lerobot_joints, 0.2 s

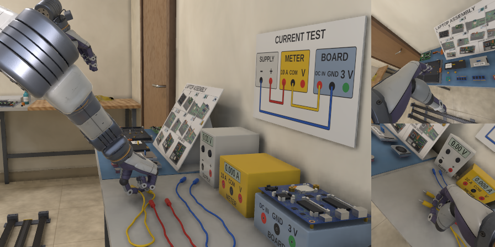R joints -5 77 -37 119 11 -39 85, 415 -361 807, 7 13 -99, 98 -19 4, 0, tips 18 38 105, 19 53 107, 6 44 68, -10 40 61, -21 40 55. L joints 81 40 -63 116 57 -98 65, 544 136 1127, 0 0 -100, -100 0 0, 96, tips 15 12 123, 21 -106 124, 4 -106 125, -13 -107 122, -28 -104 102. Torso joints 739. Base. Camera -143 -1071 1138, 71 69 -16, 70 -71 1
{"right_j1.pos": -5.2, "right_j2.pos": 77.4, "right_j3.pos": -36.8, "right_j4.pos": 119.2, "right_j5.pos": 10.9, "right_j6.pos": -39.2, "right_j7.pos": 84.7, "right_grip.pos": 0, "right_thumb_x.pos": 17.5, "right_thumb_y.pos": 38.1, "right_thumb_z.pos": 104.8, "right_index_x.pos": 19.0, "right_index_y.pos": 53.1, "right_index_z.pos": 107.2, "right_middle_x.pos": 6.4, "right_middle_y.pos": 43.7, "right_middle_z.pos": 68.3, "right_ring_x.pos": -9.9, "right_ring_y.pos": 40.0, "right_ring_z.pos": 60.8, "right_little_x.pos": -20.8, "right_little_y.pos": 39.6, "right_little_z.pos": 54.9, "left_j1.pos": 80.8, "left_j2.pos": 40.3, "left_j3.pos": -63.5, "left_j4.pos": 115.5, "left_j5.pos": 56.7, "left_j6.pos": -98.0, "left_j7.pos": 64.6, "left_grip.pos": 100, "left_thumb_x.pos": 15.1, "left_thumb_y.pos": 12.0, "left_thumb_z.pos": 123.1, "left_index_x.pos": 21.1, "left_index_y.pos": -105.7, "left_index_z.pos": 124.2, "left_middle_x.pos": 4.0, "left_middle_y.pos": -106.2, "left_middle_z.pos": 125.3, "left_ring_x.pos": -12.5, "left_ring_y.pos": -106.9, "left_ring_z.pos": 121.5, "left_little_x.pos": -28.1, "left_little_y.pos": -104.4, "left_little_z.pos": 102.2, "t1.pos": 738.9, "forward.pos": 0.0, "left.pos": 0.0, "turn_left.pos": 0.0}

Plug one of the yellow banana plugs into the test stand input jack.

{"right_j1.pos": -6.6, "right_j2.pos": 81.1, "right_j3.pos": -34.3, "right_j4.pos": 122.4, "right_j5.pos": 12.5, "right_j6.pos": -43.0, "right_j7.pos": 91.5, "right_grip.pos": 0, "right_thumb_x.pos": 18.7, "right_thumb_y.pos": 48.4, "right_thumb_z.pos": 100.3, "right_index_x.pos": 21.2, "right_index_y.pos": 42.8, "right_index_z.pos": 101.5, "right_middle_x.pos": 6.4, "right_middle_y.pos": 43.7, "right_middle_z.pos": 66.1, "right_ring_x.pos": -10.0, "right_ring_y.pos": 40.1, "right_ring_z.pos": 58.5, "right_little_x.pos": -20.7, "right_little_y.pos": 39.6, "right_little_z.pos": 53.4, "left_j1.pos": 80.7, "left_j2.pos": 40.3, "left_j3.pos": -63.5, "left_j4.pos": 115.5, "left_j5.pos": 56.7, "left_j6.pos": -98.0, "left_j7.pos": 64.6, "left_grip.pos": 100, "left_thumb_x.pos": 15.1, "left_thumb_y.pos": 12.0, "left_thumb_z.pos": 123.1, "left_index_x.pos": 21.1, "left_index_y.pos": -105.7, "left_index_z.pos": 124.2, "left_middle_x.pos": 4.0, "left_middle_y.pos": -106.2, "left_middle_z.pos": 125.3, "left_ring_x.pos": -12.5, "left_ring_y.pos": -106.9, "left_ring_z.pos": 121.6, "left_little_x.pos": -28.1, "left_little_y.pos": -104.4, "left_little_z.pos": 102.2, "t1.pos": 739.0, "forward.pos": 0.0, "left.pos": -0.1, "turn_left.pos": 0.0}
